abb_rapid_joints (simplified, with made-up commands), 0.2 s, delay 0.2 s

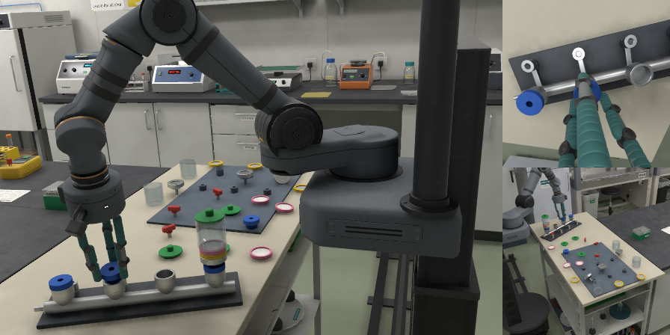R joints -35 3 36 109 -29 44 70, 518 232 98, 8 -17 -98, -59 -80 9, 41. Torso joints 771. Base. Camera -25 944 564, 30 -90 -31, -95 -30 -6
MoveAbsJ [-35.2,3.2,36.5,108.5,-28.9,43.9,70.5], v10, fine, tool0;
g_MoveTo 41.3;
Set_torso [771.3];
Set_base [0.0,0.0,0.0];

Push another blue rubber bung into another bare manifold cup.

MoveAbsJ [-32.9,2.9,36.5,108.8,-22.8,42.2,64.4], v50, fine, tool0;
g_MoveTo 33.6;
